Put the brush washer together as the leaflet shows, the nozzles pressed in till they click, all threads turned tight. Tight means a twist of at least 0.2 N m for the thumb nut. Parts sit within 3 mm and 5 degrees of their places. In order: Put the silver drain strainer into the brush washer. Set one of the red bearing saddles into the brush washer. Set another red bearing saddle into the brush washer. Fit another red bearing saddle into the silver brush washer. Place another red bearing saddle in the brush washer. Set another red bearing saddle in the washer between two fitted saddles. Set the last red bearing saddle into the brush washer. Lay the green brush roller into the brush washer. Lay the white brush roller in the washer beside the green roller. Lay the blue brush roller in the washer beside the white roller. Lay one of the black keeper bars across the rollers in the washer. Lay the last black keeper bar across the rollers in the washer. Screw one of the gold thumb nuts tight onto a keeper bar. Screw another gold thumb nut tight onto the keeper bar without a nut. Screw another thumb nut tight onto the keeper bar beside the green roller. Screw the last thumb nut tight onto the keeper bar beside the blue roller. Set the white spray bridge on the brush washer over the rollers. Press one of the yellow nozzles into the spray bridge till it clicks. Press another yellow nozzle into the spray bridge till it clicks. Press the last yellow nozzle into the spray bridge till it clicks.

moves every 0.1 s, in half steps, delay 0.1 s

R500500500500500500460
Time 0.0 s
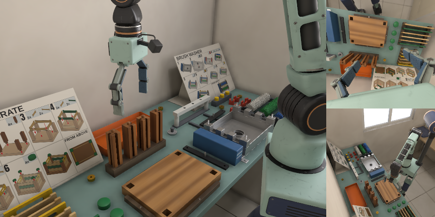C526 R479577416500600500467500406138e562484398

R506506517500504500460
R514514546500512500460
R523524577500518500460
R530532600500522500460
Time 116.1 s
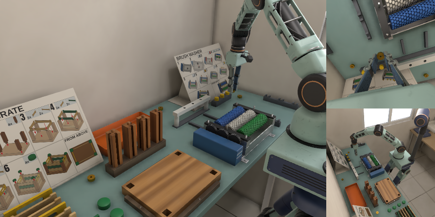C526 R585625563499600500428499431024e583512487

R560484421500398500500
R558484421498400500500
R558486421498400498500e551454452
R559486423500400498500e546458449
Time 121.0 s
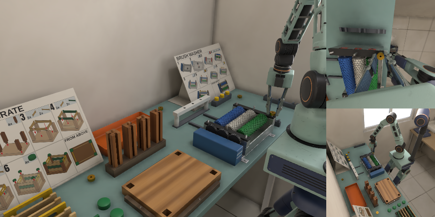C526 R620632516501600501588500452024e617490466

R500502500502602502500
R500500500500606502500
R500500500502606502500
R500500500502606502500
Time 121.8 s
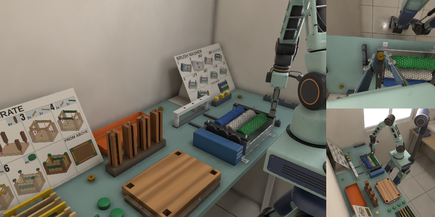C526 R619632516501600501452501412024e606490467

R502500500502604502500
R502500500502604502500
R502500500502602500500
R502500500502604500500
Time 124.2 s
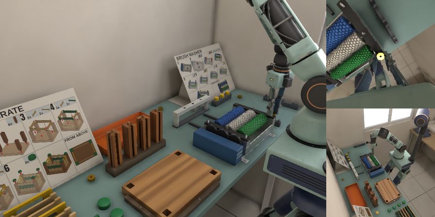C526 R619633516501600502593499537024e568506470

R500500498502604502500
R500500500502604502500
R500498500502604502500e460542505
R500498500502594502500
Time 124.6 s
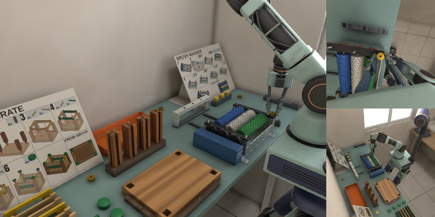C526 R619633516501600502592500461024e560514471

R500500500502578500500
R500500500502546500500
hold
hold
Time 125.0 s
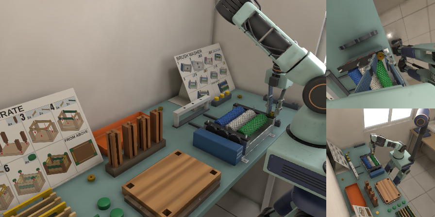C526 R619633516502600502564500423024e554520472

R500500500500500502512
hold
R500500498500500500500
R500500498
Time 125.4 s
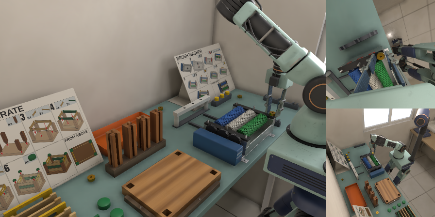C526 R619633516501600502564501423036e555520472

R500498500500492500500
R500496502500458500500
R500494500498420498500
R500496500498398498500
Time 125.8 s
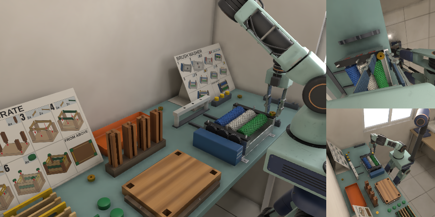C526 R619632516501600502579500439036e556518472

R500498502498388498500e536462494
R502500500498384498500
R500500500498384498500
R500500500498384498500
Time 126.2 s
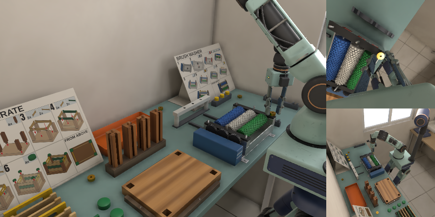C526 R619632516501600501600499508036e564510471

R500500500498386498500e544466494
R500500500498384498500
R500500500498386498500
R500500500498386498500
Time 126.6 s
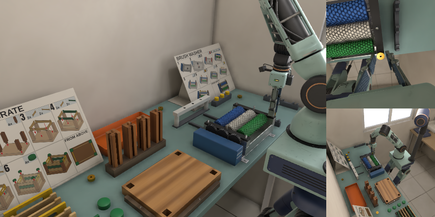C526 R619632516501600501547499588036e574502469

R500500500498384498500
R500500500498386500500e544478494
R500500500498386500500
R500500500498386498500
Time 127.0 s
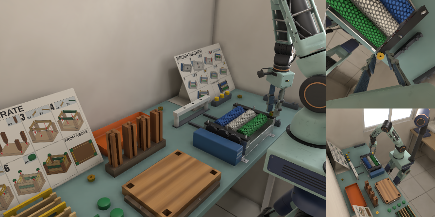C526 R619632516501600501462499593036e585496468

R500498498498384498500
R500498500498386498500
R500500500500384498500
R500502500498384500500
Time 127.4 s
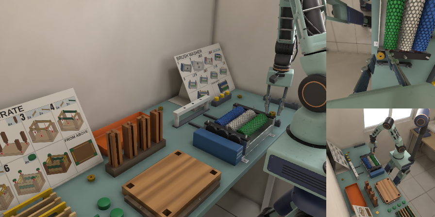C526 R619632516501600501404501529036e594493467

R500500500498384500500
R500500500498386498500
R500500498498386498500
R500500500500384498500e524496499
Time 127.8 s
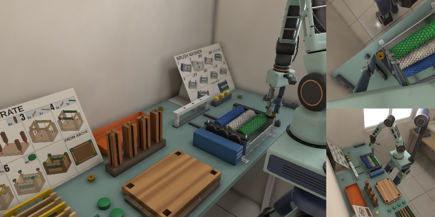C526 R619632516501600501411501454036e602491466

R502500502500386498500
R500500500498384498500
R500502500498384498500
R500502500498386500500
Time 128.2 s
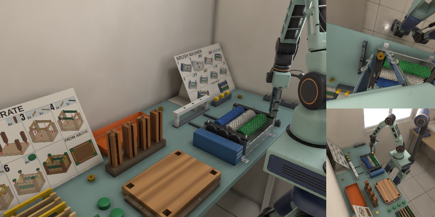C526 R620632516501600501491501400036e608490466

R500502500498390500500
R500502500500416498500
R500502500500448500482
R500500500500474500500
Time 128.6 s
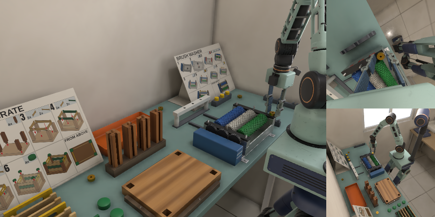C526 R619632516501600501558500419036e614490466

hold
hold
hold
hold
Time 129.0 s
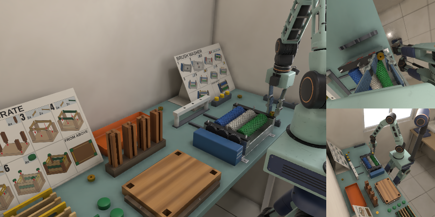C526 R620632516501600501564500423024e615490466

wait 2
R498500498500542500500
R498500498500584502500
R498500498502602502500
R498500500502608502500
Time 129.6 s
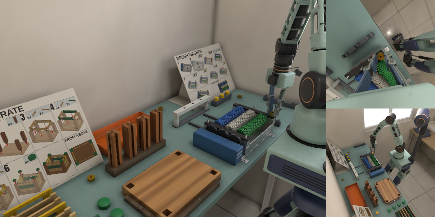C526 R620632516501600501537500407024e613490466

R498500500502612502500e467502501
R498500500502614502500
R498500500502612502500
R498500500502612502500
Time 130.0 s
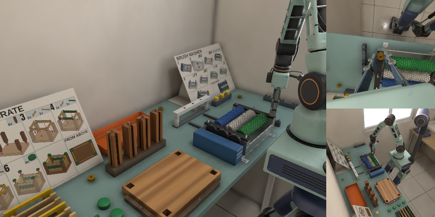C526 R620632516501600501455501411024e606490467

R498500500502612502500
R498500500502614502500
R500500500502614502500
R500500500502612502500
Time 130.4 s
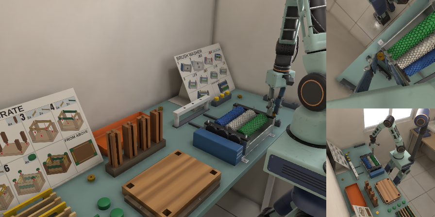C526 R619632516501600501403501476024e600492467

R500500502502612502500e457510501
R500500502502614502500
R500500502502612502500
R500498500502612502500
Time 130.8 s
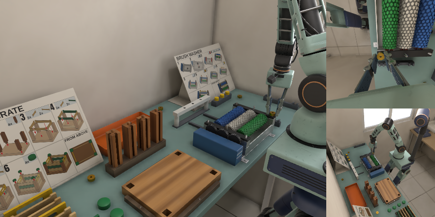C526 R619632516501600501418500558024e591494468

R500498500502612500500
R500500500502612500500
R502498500502612502500
R502498500504612501500
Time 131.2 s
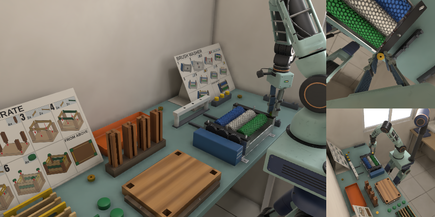C526 R619632516501600501491500600024e582498469

R502498500502612500500
R500498500502612500500e444534504
R500498500502612500500
R500498500502612500500
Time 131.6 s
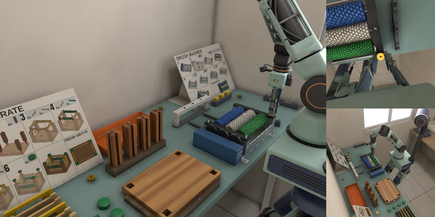C526 R619632516500600501561499579024e572504470

R500498498502612500500
R500500498502612500500
R500500498502612502500
R500500498502612502500e460542505
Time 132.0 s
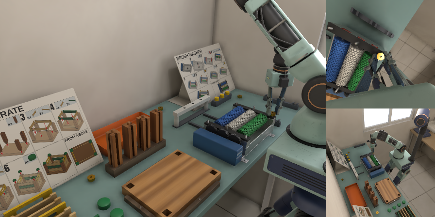C526 R619633516501600501600499495024e562512472

R498500498500600502500
R498500498500584500500
R498500500500550500500
hold
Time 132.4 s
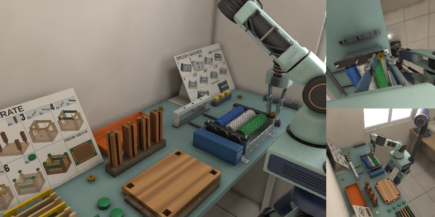C526 R619633516501600501569500428024e555520473

hold
hold
R498500500500498502512
hold
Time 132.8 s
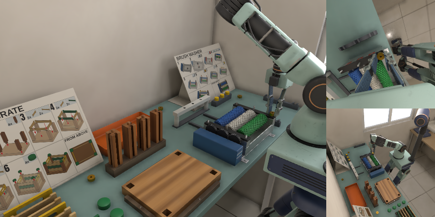C526 R619633516501600501563500422024e554521473

hold
hold
R502498498500478498500
R502496500500438498500
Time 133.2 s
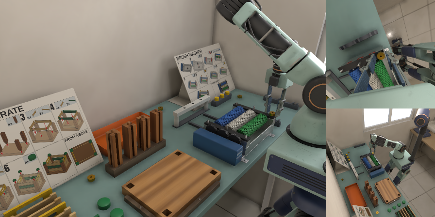C526 R619633516501600501564501423036e555520473

R500496500498406498500e525468494
R502498500498392498500
R500500500498386498500
R500500500498384498500
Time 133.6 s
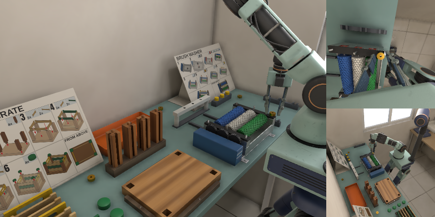C526 R619632516501600501597499475036e560514471

R500500500498384498500e541464493
R500500500498384498500
R502500500500384498500
R502498500500384498500
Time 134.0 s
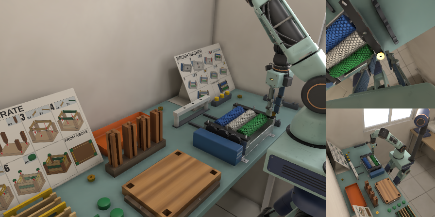C526 R619632516501600501581499559036e569505470

R500498500498384498500
R498500500498386498500e543476499
R500500500498386498500
R500500500498386498500
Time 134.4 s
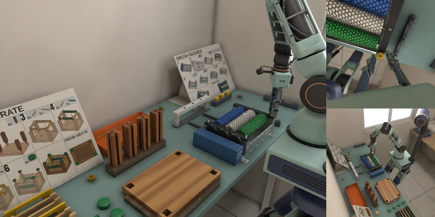C526 R619632516501600502505498600036e580498469

R500500500498384498500
R500500500498384498500
R500500500498386498500
R500500500498386498500
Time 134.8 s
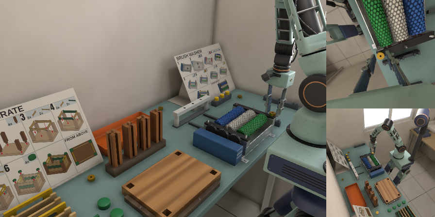C526 R619632516501600501426500567036e590494468

R500500500498384498500
R500500500498386498500e532494497
R500500500498386500500
R500500498498384498500
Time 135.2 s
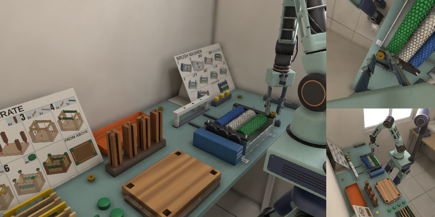C526 R619632516501600501401502485036e599491467

R500500500498384498500
R500500500498386498500
R500500500498386498500
R500502500500384500500
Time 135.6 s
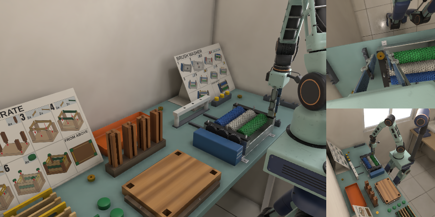C526 R619632516501600501449502414036e606490466

R500502500500384500500e524498499
R500502500498384498500
R498502500498402498500
R500502500500434500500
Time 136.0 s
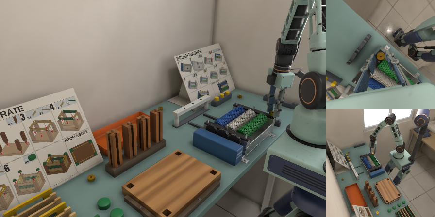C526 R619632516501600501535501406036e612490466

R500500500500462500482
hold
R500500500500498500500
hold
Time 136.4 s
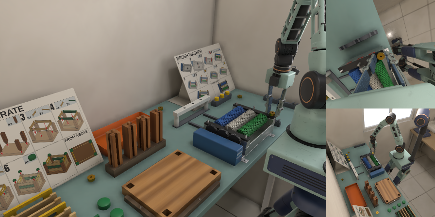C526 R620632516501600501564500423032e614490466

hold
hold
R500500500500500500493
R500500500500500500504
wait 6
R500500500500542500500
R500500500502584502500
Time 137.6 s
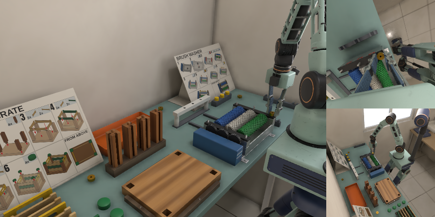C526 R620632516501600501564500423024e614490466

R500500500502602502500
R500500500502608502500
R500500500502610502500
R500500500502612502500
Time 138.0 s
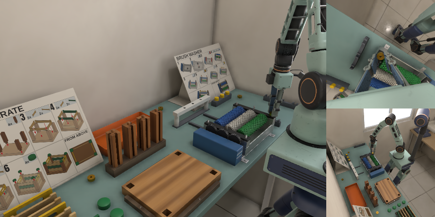C526 R620632516501600501497501400024e609490467

R500500500502612502500
R500500500502612502500
R500500500502614502500
R500500500502614502500e460508503
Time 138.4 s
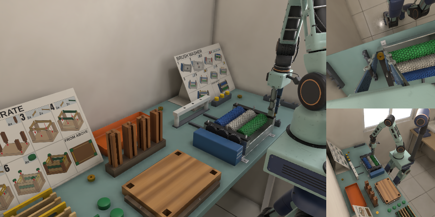C526 R619632516501600501422501437024e604491467

R500500500502612502500
R500500500500612500500
R500500500500612502500
R500500500502612502500
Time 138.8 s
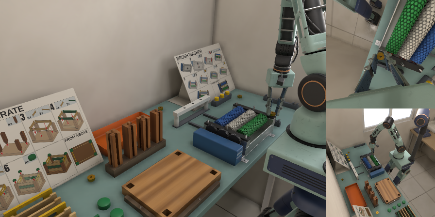C526 R619633516501600501402501519024e595493468

R500500500502610502500
R500500500502612502500
R500500500502612502500
R500500500502612502500
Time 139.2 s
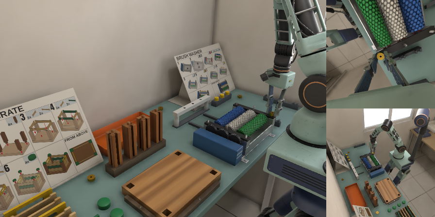C526 R619633516501600501450499587024e587496469

R500500500502612502500
R500500500502612500500e446528504
R500500500502612500500
R500500500502614500500
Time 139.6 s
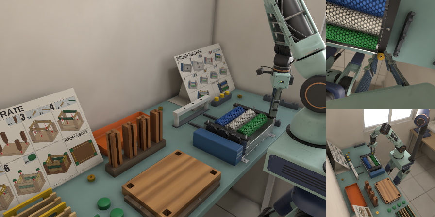C526 R619633516500600501532499595024e577501470

R500500500502612500500
R500500500504612499500
R500500500504612499500e453538502
R500500500502614502500
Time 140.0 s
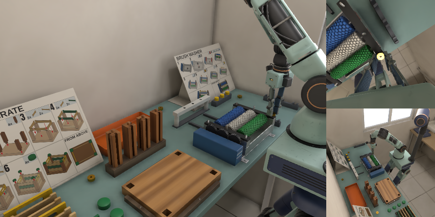C526 R619633516501600501593499537024e566508471

R500500500502612502500
R500500500502610502500e460544505
R500500500502600502500
R500500500500584500500
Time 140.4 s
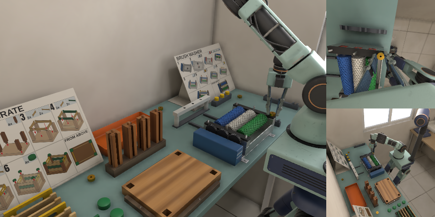C526 R619633516501600502589500454024e557517472

R500500500500550500500
R500500500500518500500
hold
hold
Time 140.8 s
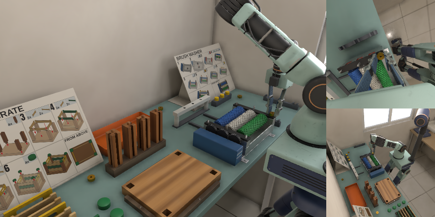C526 R619633516501600501564500423024e554521473

R500500500500500500512
hold
hold
hold
